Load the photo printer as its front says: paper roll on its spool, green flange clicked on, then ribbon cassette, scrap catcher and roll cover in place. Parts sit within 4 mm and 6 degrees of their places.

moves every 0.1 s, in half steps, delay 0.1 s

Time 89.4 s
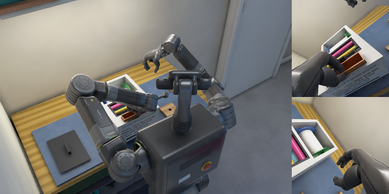C543 R509736557500600503416498555032t515523624i524571626m507570626r490540566l478539560e584738520 L490758495493599509555511417000t515460624i524447625m506447626r490458556l478458551e439678449

L503498494t500501500i500499500m500499500
Lt500501500i500498500m500498500
Lt500501500i500498500m500498500
Lt500502500i500497500m500497500
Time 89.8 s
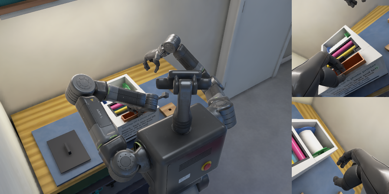C543 R509736557499600503416498555032t515523624i524571626m507570626r490540566l478539560e584738520 L491758495493599509555511417002t515462624i524445626m506445626r490458556l478458551e440678449

Lt500505500i500494500m500494500r500500503l500501501
Lr500501504l501503503
L498492500r500503505l501502505e504490498
L496484500m500499499r500501505
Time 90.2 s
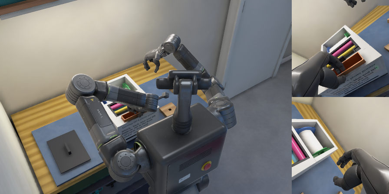C543 R509736557499600503417498555032t515523624i524571626m507570626r490540566l478539560e584738520 L491758495493599509555511417012t515466624i524440626m506439626r490459559l479461554e440677449

L496466500r500500504
L496452498498496500500r500499503l500500502
L491448493495482505500r500500502
L482452488491470507500r500500502l500500502
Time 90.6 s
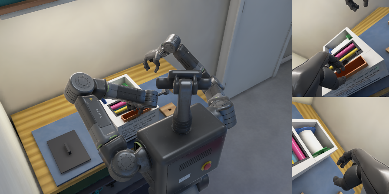C543 R509736557499600503416498555032t515523624i524571626m507570626r490540566l478539560e584738520 L490751495493599508557511419013t515467624i524439626m506439625r490459564l479461557e440672447

L470464483489466509500l500500502
L459478479489464511500
L453490475491464511500e510486497
L449496474491464511500
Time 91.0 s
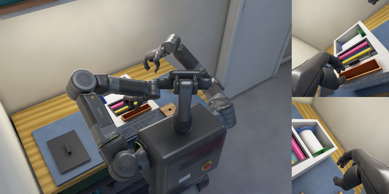C543 R509736557499600503416498555032t515523624i524571626m507570626r490540566l478539560e584738520 L483744492485599498575510435013t515467624i524439626m506439625r490459566l478461559e442669446

L447502474492464513500
L445508476493464513500
L445514478493464513500
L443518481495464513500
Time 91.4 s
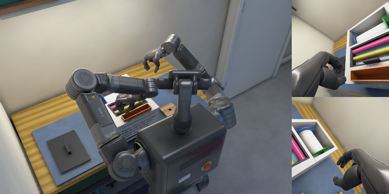C543 R509736557499600503416498555032t515523624i524571626m507570626r490540566l478539560e584738520 L471745487479597488589514456013t515467624i524439626m506439625r490459566l478461560e442670446

L441522481495464513500
L437524481497462510500
L435528480499462510500e486518502
L431532480501462512500
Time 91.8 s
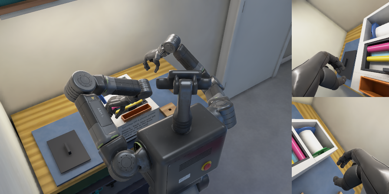C543 R509736557499600503416498555032t515523624i524571626m507570626r490540566l478539560e584738520 L459750483476595478596520481013t515467624i524439626m506439625r490459566l478461560e439674447

L427536481503464510500
L421540479507464507500
L415542480511464505500
L409546479514464502500
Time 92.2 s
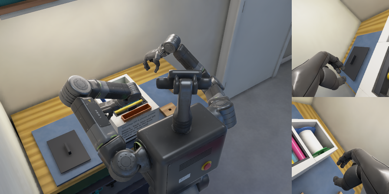C543 R509736557499600503417498555032t515523624i524571626m507570626r490540566l478539560e584738520 L441760478476594475596527511013t515467624i524439626m506439625r490459566l478461560e432680444

L405546477518466500500e447526462
L400544476522468495500e444522450
L398544476523472489500e438522437
L398542476524474485500e437526429
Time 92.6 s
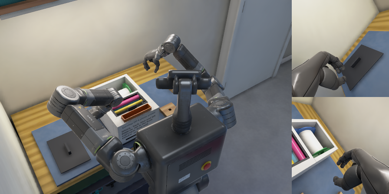C543 R509736557499600503417498555032t515523624i524571626m507570626r490540566l478539560e584738520 L423769475483597482591522534013t515467624i524439626m506439625r490459566l478461560e420685434

L401536480524478483500e436538421
L407532481522480483500e442546420
L430524486516486486500e458544437
L457512491511492491500e472534453
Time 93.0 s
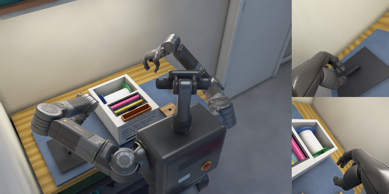C543 R508736557500600503416498555032t515523624i524571626m507570626r490540566l478539560e584738520 L403777471497600496586504551013t515467624i524439626m506439625r490459566l478461560e408693418

L481504496
L496500497502498500500
hold
L502496500
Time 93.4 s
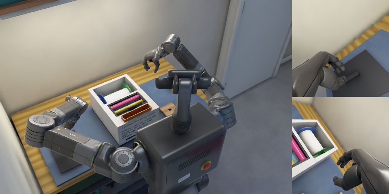C543 R508736557500600503416498555032t515523624i524571626m507570626r490540566l478539560e584738520 L399778471500600500585500553013t515467624i524439626m506439625r490459566l478461560e406696415

hold
L500500498t500506500i500495500m500495500
L502506498t500508500i500493500m500493500
L502512498
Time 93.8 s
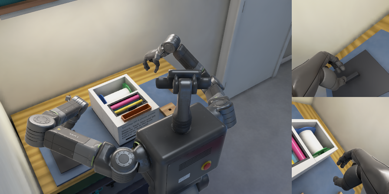C543 R508736557500600503416498555032t515523624i524571626m507570626r490540566l478539560e584737520 L399779471500600500585500553022t515472624i524435626m506435625r490459566l478461560e406696415

L502520498
L500526498
L500530498
L500532498
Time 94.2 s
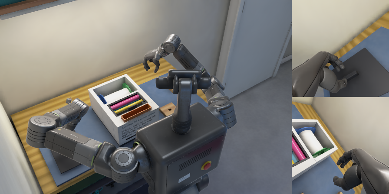C543 R508736557500600503416498555032t515523624i524571626m507570626r490540566l478539560e584737520 L399784471500600500585500553028t515475624i524432626m506432625r490459566l478461560e406699417

L500534498e498534504
L500534498e498536502
L500534498
L502528498
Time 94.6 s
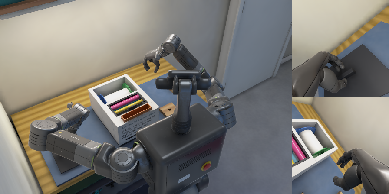C543 R508736557500600503417498555032t515523624i524571626m507570626r490540566l478539560e584738520 L399793471500600500585500553028t515475624i524432626m506432625r490459566l478461560e406705417

L502522498
L502510498
L502504498
hold
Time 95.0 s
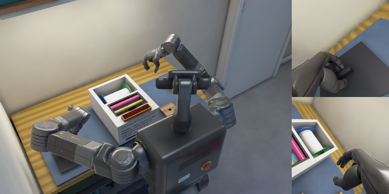C543 R508736557500600503416498555032t515523624i524571626m507570626r490540566l478539560e584738520 L399795471500600500585500553028t515475624i524432626m506432625r490459566l478461560e406707418

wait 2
Lt500494500i499506500m500504500
L500500500
Li500506500m500504500
L502498498t500496500i500506500m500504500
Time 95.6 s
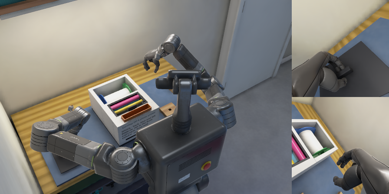C543 R508736557500600503416498555032t515523624i524571626m507570626r490540566l478539560e584738520 L399796471500600500585500553018t515469624i524438626m506436625r490459566l478461560e407708418

Lt500496500i500506500m500504500
Lt500496500i500506499m500504500
Lt500501500i500502499m500504500
Lm500504500
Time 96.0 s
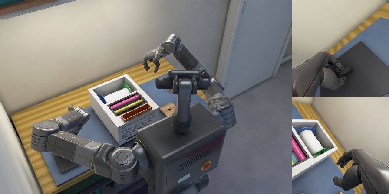C543 R508736557500600503416498555032t515523624i524571626m507570626r490540566l478539560e584738520 L399796471500600500585500553012t515468625i524442626m506440625r490459566l478461560e407708418

Lm500505500
Lt501494498i499503499m500501499
L502488498t501484496i499506498m500504498r500500498l501500498
L502478500t502477492i498510497m499507496r500500497
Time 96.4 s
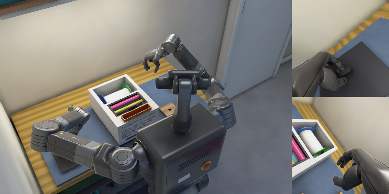C543 R508736557500600503416498555032t515523624i524571626m507570626r490540566l478539560e584738520 L399795471500600500585500553011t515469624i524443625m506442625r490459566l478461560e406707418

L500460502t502476491i498511496m499510495l501500497
L503446508500502500500i498512496r500500497
L507426523502514502500t503478492i498513495m500511495r500500497l501500497
Re500500502 L513418539502528502500r500500497e504454502
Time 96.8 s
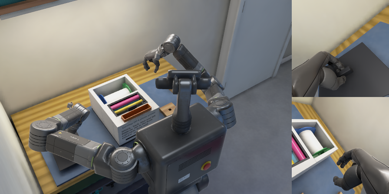C543 R508736557500600503416498555032t515523624i524571626m507570626r490540566l478539560e584738520 L400787472500600500586500551009t515466624i524443626m506442625r490460562l479461556e406703417

L514414549502536502500i497512495r500500497l500500498e509452509
L517414554502538502500r500500497l500500498e511454511
L515414559504538503500
L517418558504538503500r500499498l500499498
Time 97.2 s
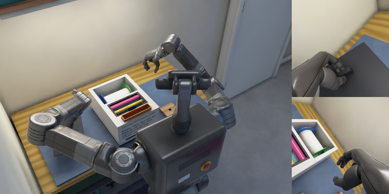C543 R508736557500600503417498555032t515523624i524571626m507570626r490540566l478539560e584737520 L402769483499600502596500528009t515466624i524443625m507442625r491460559l479461553e408693418

L519420560502538502500
L522422562502538502500
L528428565504538503500r499499499l500499499e518468518
L532434569504536503500e523470527
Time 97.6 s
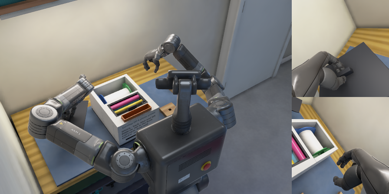C543 R508736557500600503417498555032t515523624i524571626m507570626r490540566l478539560e584738520 L407752498498600505600502497009t515466624i524443625m507442625r490459557l479460552e411686421

L539444572504536503500e526474531
L545452573504538502500r500499499l500499500
L553466574502538502500
L559480573504536502500
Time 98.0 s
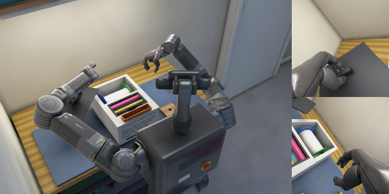C543 R508736557500600503417498555032t515523624i524571626m507570626r490540566l478539560e584738520 L415743512498600507596504474009t515466624i524443625m507442625r490458556l478458551e417682428

L567494573504538503500
L569500568504536503500e532506545
L575504568504538502500e534508544
L576504561504538502500e533510542
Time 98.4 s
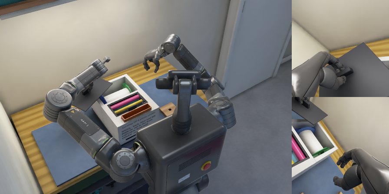C543 R508736557500600503416498555032t515523624i524571626m507570626r490540566l478539560e584737520 L429742528498600509586506449009t515466624i524443625m507442625r490457556l478458551e423684438

L579506553504536502500e533510538
L582504549504536502500
L584504544504536502500
L577502537504534502500
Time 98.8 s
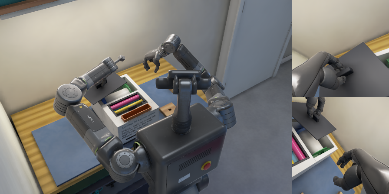C543 R509736557500600503417498555032t515523624i524571626m507570626r490540566l478539560e584738520 L448744541500599512566509426009t515466624i524443625m507442625r490457556l478458551e430686446

L561502525504526502500t504478492m498511494r500499500
L538498514502516502500
L519498504
L504498500502502500500
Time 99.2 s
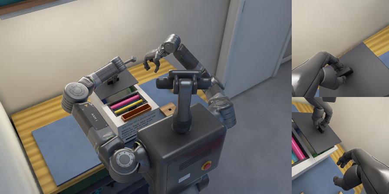C543 R509736557499600503417498555032t515523624i524571626m507570626r490540566l478539560e584738520 L457745546500599513556510418009t515466624i524443625m505443625r490457556l478458551e433688449

L500498496
hold
hold
hold
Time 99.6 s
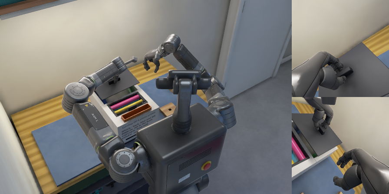C543 R509736557499600503416498555032t515523624i524571626m507570626r490540566l478539560e584738520 L457745546501599513556511418009t515466624i524443625m505443625r490457556l478458551e433688449

hold
L498496496
hold
L498496496
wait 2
L500504498502500498500e502498502
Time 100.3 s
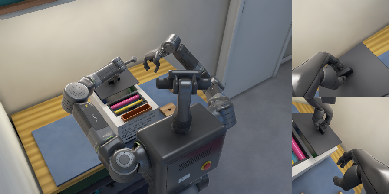C543 R509736557499600503416498555032t515523624i524571626m507570626r490540566l478539560e584738520 L457745546501599513556511418009t515466624i524443625m505443625r490457556l478458551e433688449

L502512498504500498500
L502516496504500500500
L502518496504500500500
L500518496
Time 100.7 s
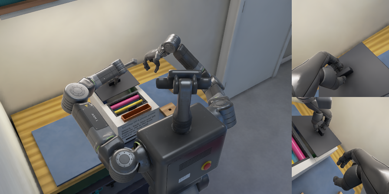C543 R509736557499600503416498555032t515523624i524571626m507570626r490540566l478539560e585738520 L458749546502599516556512418009t515466624i524443625m505443625r490457556l478458551e433689449

L500518496
L500516496
L500514498t503478492i497513495m501510496
L500508496
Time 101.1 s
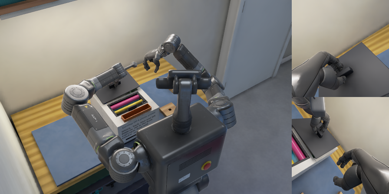C543 R509736557499600503416498555032t515523624i524571626m507570626r490540566l478539560e585738520 L458753546502599516556512418009t515466624i523443625m506443625r490457556l478458551e432692449

L499500494
L497496490
L497496488
L497502492496500498500
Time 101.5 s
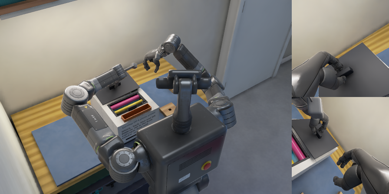C543 R509736557499600503417498555032t515523624i524571626m507570626r490540566l478539560e585738520 L457753545502599516556512418009t515466624i523443626m507443625r490457556l478458551e431692448

L500506496492500499500
L502512500488500501500
L500514502486500502500
L502512502486500502500
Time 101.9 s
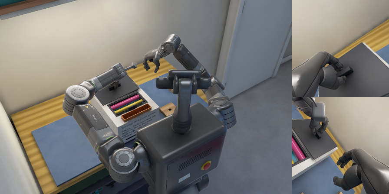C543 R509736558500600503417498555032t515523624i524571626m507570626r490540566l478539560e585738520 L457757545501600507556505417009t515466624i523443626m507443625r490457556l478458551e434693451

L502508502490500501500
L502504500
L500502498
L498502498
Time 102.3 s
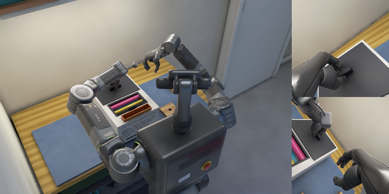C543 R509736557499600503416498555032t515523624i524571626m507570626r490540566l478539560e584737520 L458757546501600504556503417009t515466624i523443626m507443625r490457556l478458551e436694453

hold
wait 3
Lt501489497i499507498m499505498
L500500496t500501500i500501500m500501500
Li500499500m500499500
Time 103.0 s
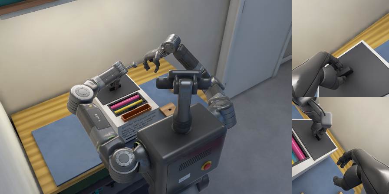C543 R509736557499600503416498555032t515523624i524571626m507570626r490540566l478539560e584738520 L458757546501600504556503417010t515468625i523443626m507442625r490457556l478458551e436694453

Lt500501500i500498500m500498500
Lt500501500i500497500m500497500
Lt500502500i500497500m500497500
Lt500506500i500493500m500493500r500502503l501502502
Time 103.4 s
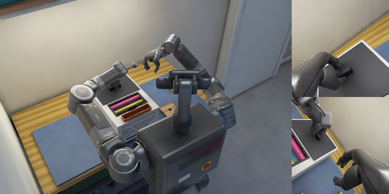C543 R509736557499600503416498555032t515523624i524571626m507570626r490540566l478539560e584738520 L458758546501600504556503417015t515470625i523440626m507439626r490457556l478458551e436694453

Lt500504500r500501503l500501502
L500488496r500502507l500502505
L500474496r500501505
L500448498t500499500r500500504e503474496
